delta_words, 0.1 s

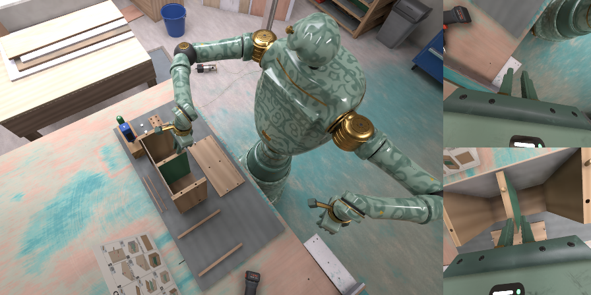R -147 887 436, -23 96 -17, -55 2 84, 16. L 386 861 152, 0 100 0, 53 1 85, 18. Base. Camera 1183, 3 89 45, 100 -4 0

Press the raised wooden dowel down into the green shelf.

R left 3 up 3 near 1 tipaway 2 tipright 1 open 1 L left 3 down 1 near 2 tipaway 0 B500500500
